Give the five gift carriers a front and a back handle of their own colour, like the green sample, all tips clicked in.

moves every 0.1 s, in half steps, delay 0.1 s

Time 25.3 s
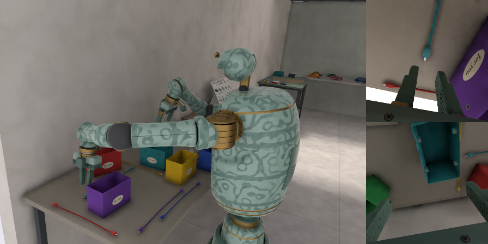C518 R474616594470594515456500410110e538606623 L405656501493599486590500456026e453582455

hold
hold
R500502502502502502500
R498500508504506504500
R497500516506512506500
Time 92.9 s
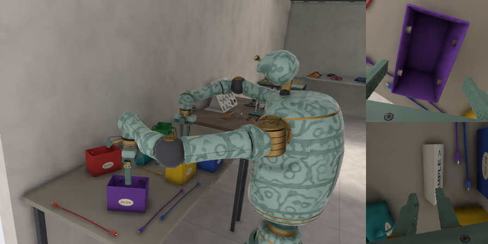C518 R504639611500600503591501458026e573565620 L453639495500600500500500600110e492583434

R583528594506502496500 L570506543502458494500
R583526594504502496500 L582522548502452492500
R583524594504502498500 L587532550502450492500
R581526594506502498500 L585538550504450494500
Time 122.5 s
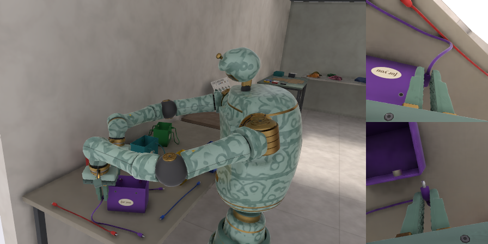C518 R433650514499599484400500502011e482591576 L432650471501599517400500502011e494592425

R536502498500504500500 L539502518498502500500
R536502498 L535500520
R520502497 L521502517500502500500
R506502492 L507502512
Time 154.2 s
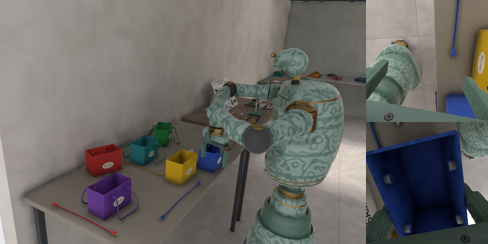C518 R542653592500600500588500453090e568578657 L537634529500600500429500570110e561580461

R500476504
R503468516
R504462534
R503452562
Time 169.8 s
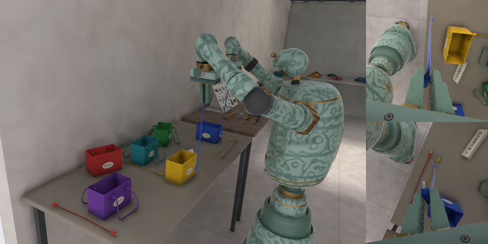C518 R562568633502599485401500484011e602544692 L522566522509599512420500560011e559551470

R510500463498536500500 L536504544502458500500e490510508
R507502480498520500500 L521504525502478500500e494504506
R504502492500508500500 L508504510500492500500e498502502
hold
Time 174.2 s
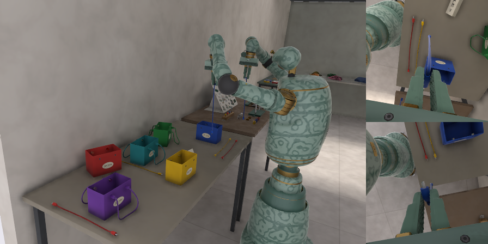C518 R599567699493599486412500547011e648544753 L543567623507599513412500548011e549554557

hold
hold
hold
hold
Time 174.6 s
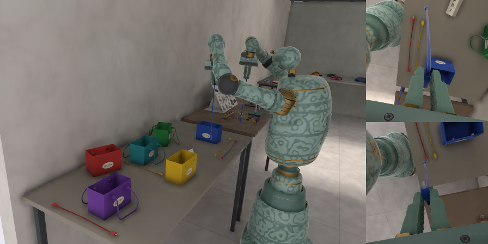C518 R599567699493599486412500547011e648544753 L543567623507599513412500548011e549554557

hold
hold
hold
hold
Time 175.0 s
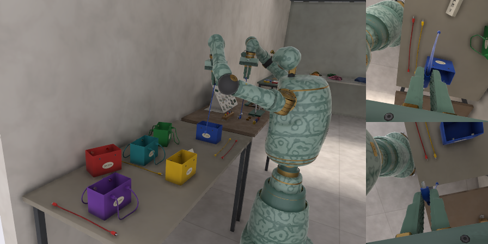C518 R599567699493599486412500547011e648544753 L543567623507599513412500548011e549554557

hold
hold
hold
hold
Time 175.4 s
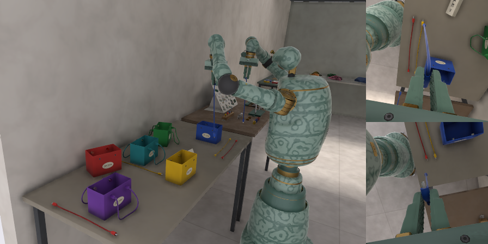C518 R599567699493599486412500547011e648544753 L543567623507599513412500548011e549554557

hold
hold
hold
hold
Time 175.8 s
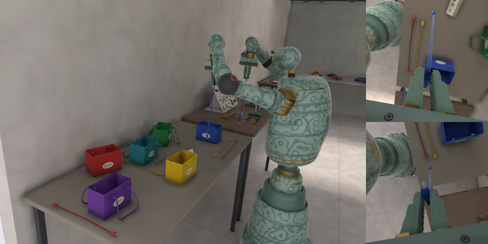C518 R599567699493599486412500547011e648544753 L543567623507599513412500548011e549554557

hold
hold
hold
hold
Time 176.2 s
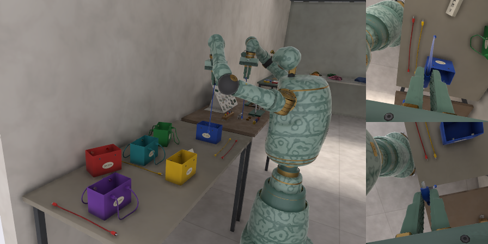C518 R599567699493599486412500547011e648544753 L543567623507599513412500548011e549554557

hold
hold
hold
hold
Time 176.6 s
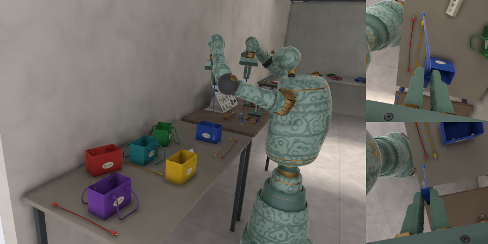C518 R599567699493599486412500547011e648544753 L543567623507599513412500548011e549554557

hold
hold
hold
hold
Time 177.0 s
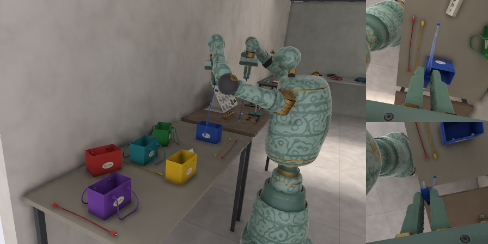C518 R599567699493599486412500547011e648544753 L543567623507599513412500548011e549554557

hold
hold
hold
hold
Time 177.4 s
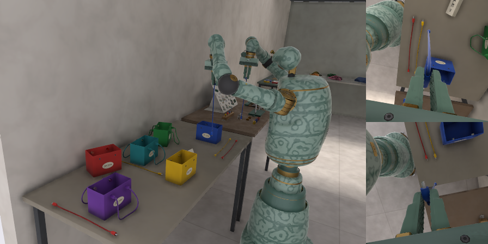C518 R599567699493599486412500547011e648544753 L543567623507599513412500548011e549554557

hold
hold
hold
hold
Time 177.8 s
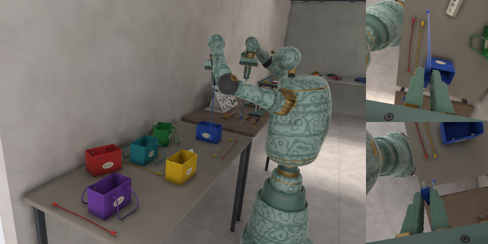C518 R599567699493599486412500547011e648544753 L543567623507599513412500548011e549554557

hold
hold
hold
hold
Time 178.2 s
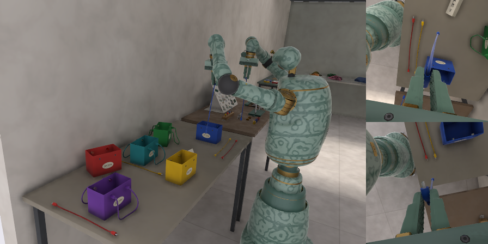C518 R599567699493599486412500547011e648544753 L543567623507599513412500548011e549554557

hold
hold
hold
hold
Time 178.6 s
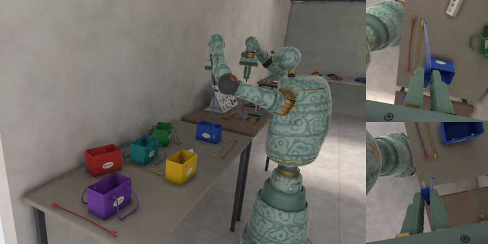C518 R599567699493599486412500547011e648544753 L543567623507599513412500548011e549554557

hold
hold
hold
hold
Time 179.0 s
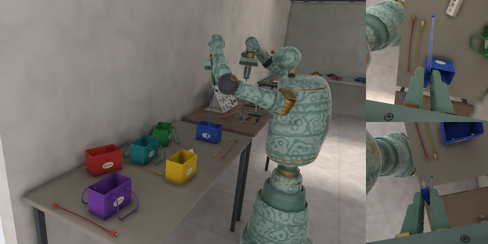C518 R599567699493599486412500547011e648544753 L543567623507599513412500548011e549554557

hold
hold
hold
hold
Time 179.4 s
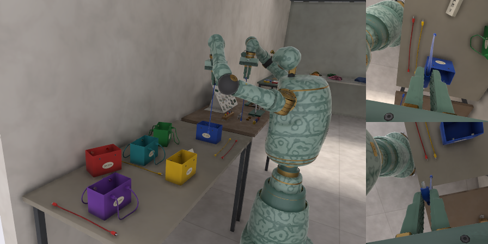C518 R599567699493599486412500547011e648544753 L543567623507599513412500548011e549554557

hold
hold
hold
hold
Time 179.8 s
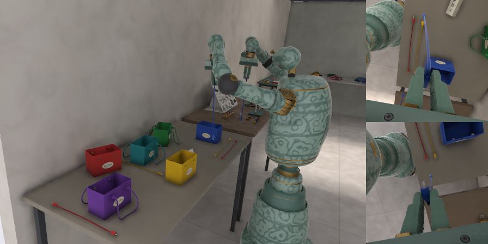C518 R599567699493599486412500547011e648544753 L543567623507599513412500548011e549554557

hold
hold
hold
hold
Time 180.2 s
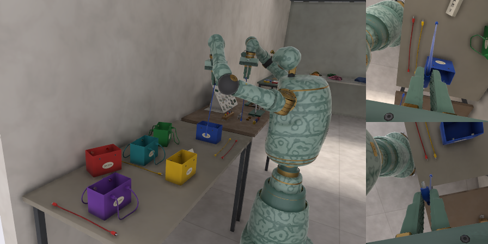C518 R599567699493599486412500547011e648544753 L543567623507599513412500548011e549554557

hold
hold
hold
hold
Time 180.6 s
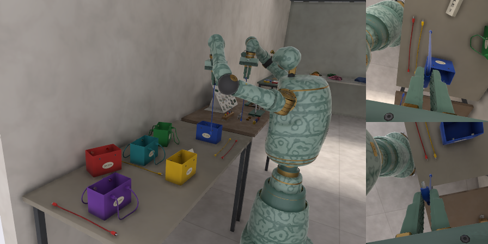C518 R599567699493599486412500547011e648544753 L543567623507599513412500548011e549554557

hold
hold
hold
hold
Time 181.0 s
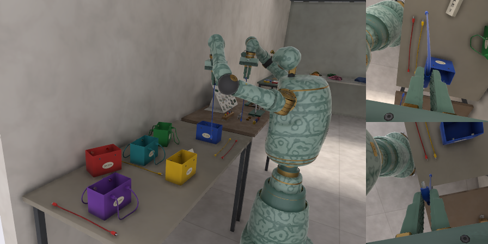C518 R599567699493599486412500547011e648544753 L543567623507599513412500548011e549554557

hold
hold
hold
hold
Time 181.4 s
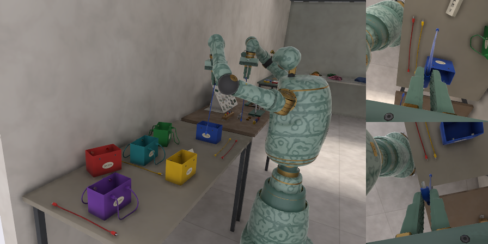C518 R599567699493599486412500547011e648544753 L543567623507599513412500548011e549554557

hold
hold
hold
hold
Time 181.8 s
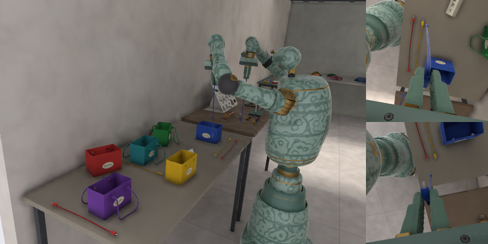C518 R599567699493599486412500547011e648544753 L543567623507599513412500548011e549554557

hold
hold
hold
hold
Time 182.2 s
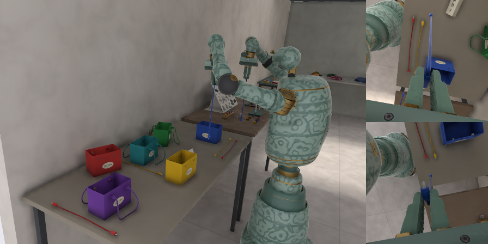C518 R599567699493599486412500547011e648544753 L543567623507599513412500548011e549554557

hold
hold
hold
hold
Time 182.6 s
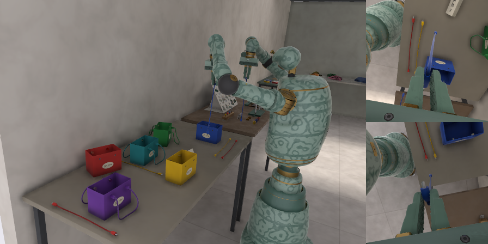C518 R599567699493599486412500547011e648544753 L543567623507599513412500548011e549554557

hold
hold
hold
hold
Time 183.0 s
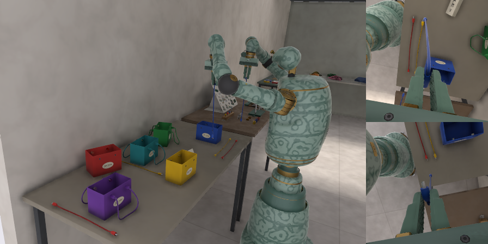C518 R599567699493599486412500547011e648544753 L543567623507599513412500548011e549554557

hold
hold
hold
hold
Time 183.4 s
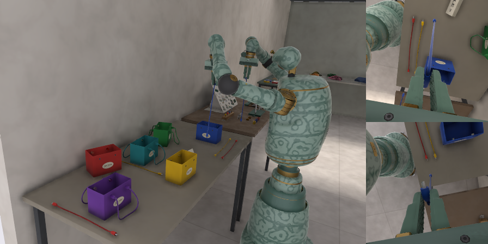C518 R599567699493599486412500547011e648544753 L543567623507599513412500548011e549554557

hold
hold
hold
hold
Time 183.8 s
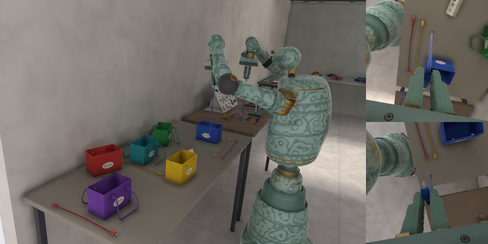C518 R599567699493599486412500547011e648544753 L543567623507599513412500548011e549554557

hold
hold
hold
hold
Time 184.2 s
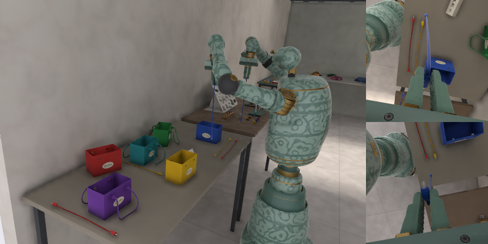C518 R599567699493599486412500547011e648544753 L543567623507599513412500548011e549554557

hold
hold
hold
hold
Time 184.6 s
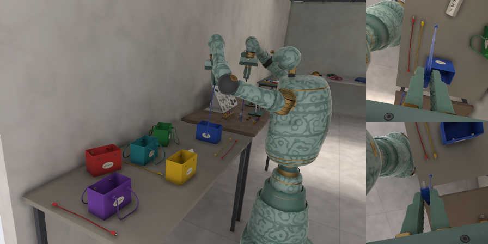C518 R599567699493599486412500547011e648544753 L543567623507599513412500548011e549554557

hold
hold
hold
hold
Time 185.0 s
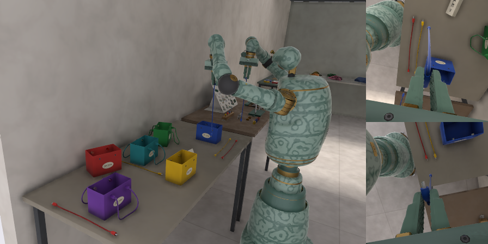C518 R599567699493599486412500547011e648544753 L543567623507599513412500548011e549554557

hold
hold
hold
hold
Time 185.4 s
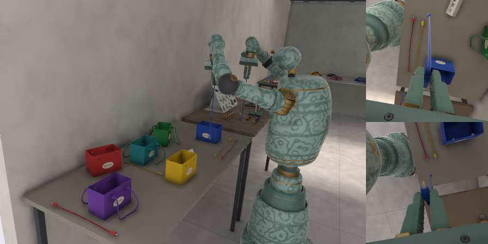C518 R599567699493599486412500547011e648544753 L543567623507599513412500548011e549554557

hold
hold
hold
hold
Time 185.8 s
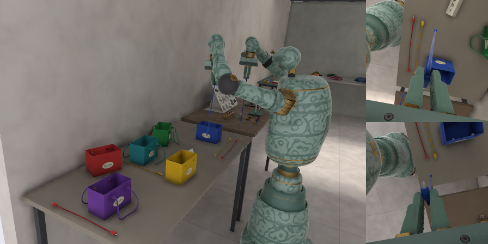C518 R599567699493599486412500547011e648544753 L543567623507599513412500548011e549554557

hold
hold
hold
hold
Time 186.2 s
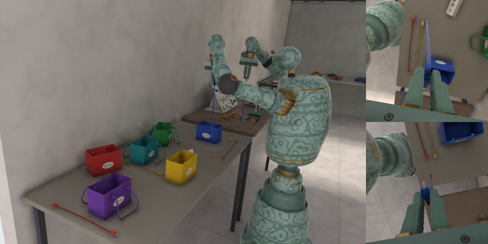C518 R599567699493599486412500547011e648544753 L543567623507599513412500548011e549554557

hold
hold
hold
hold
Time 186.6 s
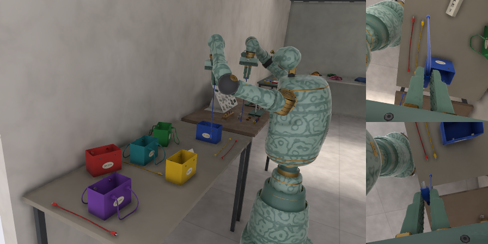C518 R599567699493599486412500547011e648544753 L543567623507599513412500548011e549554557

hold
hold
hold
hold
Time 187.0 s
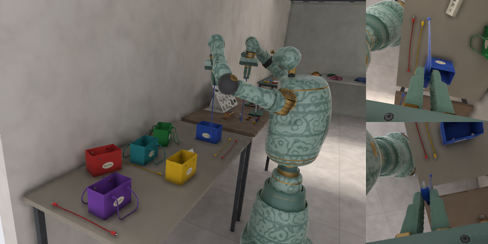C518 R599567699493599486412500547011e648544753 L543567623507599513412500548011e549554557

hold
hold
hold
hold
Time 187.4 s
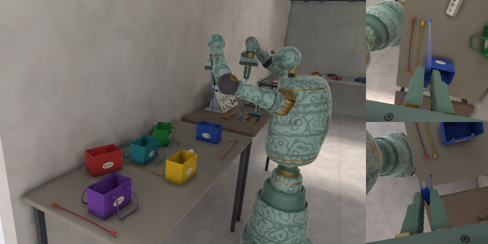C518 R599567699493599486412500547011e648544753 L543567623507599513412500548011e549554557

hold
hold
hold
hold
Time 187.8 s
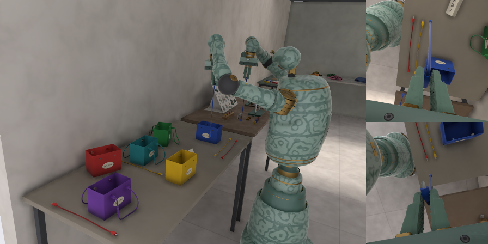C518 R599567699493599486412500547011e648544753 L543567623507599513412500548011e549554557

hold
hold
hold
hold
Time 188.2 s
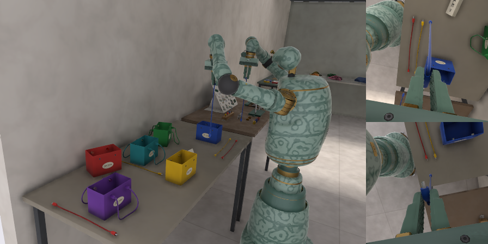C518 R599567699493599486412500547011e648544753 L543567623507599513412500548011e549554557

hold
hold
hold
R502514500 L502514500
R500532500 L502530500e500510492
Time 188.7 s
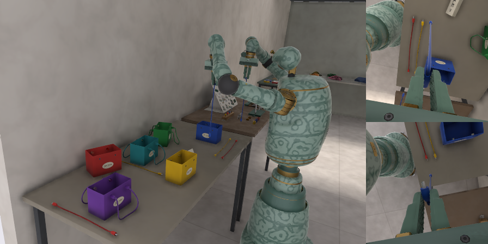C518 R599567699493599487412500547011e648544753 L543567623507599513412500548011e549554557

R496558502 L500556504e499522484
R488578505e498526508 L499578512e493540488
R466588510498500500500e487550513 L491588530
R445588513 L482588551500498500500
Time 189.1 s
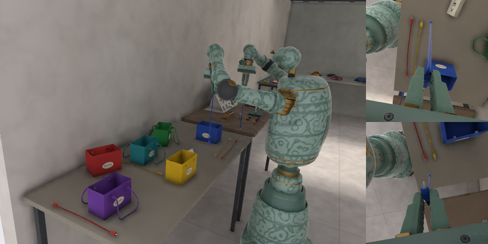C518 R597581700493599487412500547011e648550756 L542581625507599513412500548011e548560555

R427588518 L477588571
R417584520 L476586581
R411584520 L472584583
R411584520 L468584582
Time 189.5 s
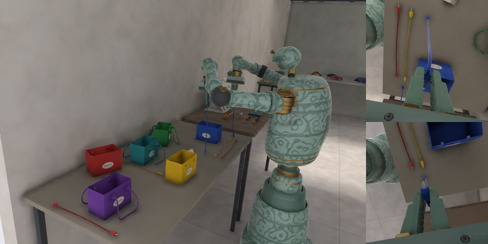C518 R582598703494599486412501547011e640561756 L538597639508599513412501547011e543570565

R415584522 L466586578
R419586522500500504500 L464588574
R419590524 L461592570
R419590524 L459592566
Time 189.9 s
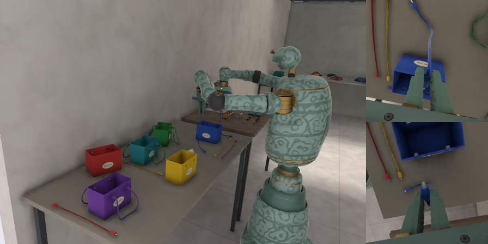C518 R561619709493599486412501547011e630571751 L530619659509599513412501547011e542580581

R419590524 L459594566
R423590524500500502500 L461592564
R435584521 L467584554
R451574514 L476574539
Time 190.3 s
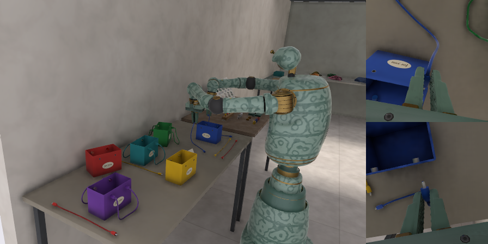C518 R544640714494599485412501547011e619581741 L521639673509599514412502547011e544589597

R470556507 L487556523500500504500
R488536503 L492536508
R496516502 L498516500
R500504500
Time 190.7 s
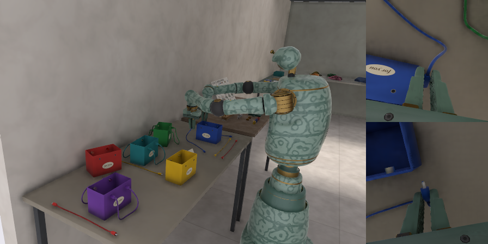C518 R539651716493599486412500547011e614588734 L518650678508599514412500547011e548594606

hold
hold
L500502500
hold
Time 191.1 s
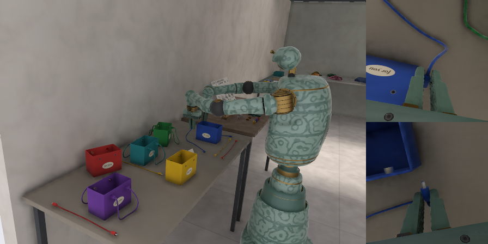C518 R539651716493599486412500547011e614588734 L518650678507599514412500547011e548594606

hold
R500498498
hold
hold
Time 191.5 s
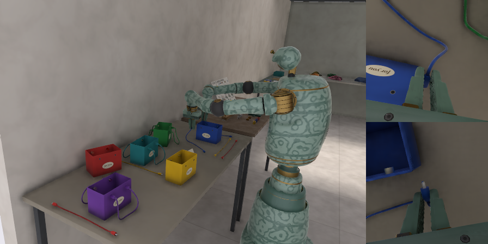C518 R539650716493599486412500547011e614588734 L518650678507599514412500547011e548594606

hold
hold
R510502496 L510500496
R519502487 L524500491
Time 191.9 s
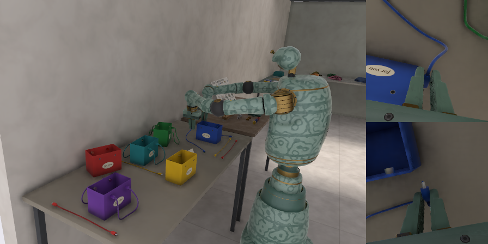C518 R539650716493599486412500547011e614588734 L519650678507599514412500547011e548594606

R531500478 L539500484
R537500474 L549500482
R531502476 L541500488
R517502481 L528502499502502498500
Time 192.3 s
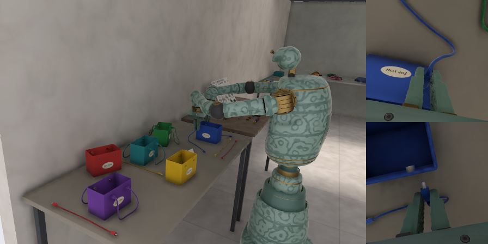C518 R545650711492599486412500547011e618588739 L527650674507599514412499547011e547596599

R505502486 L514502505
R500502490 L506502508
R498500494 L504500506
hold
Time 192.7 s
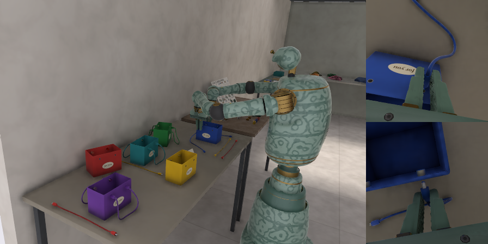C518 R546650708493599486412500547011e619588740 L530650676508599515412500548011e547597598

hold
hold
hold
hold
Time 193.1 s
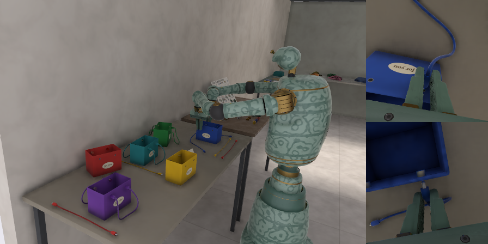C518 R546650708493599486412500547011e619588739 L530650676508599515412500548011e547597598

hold
R500502498 L502502500498498500500
R500504496 L504504504
R500504494 L504502506
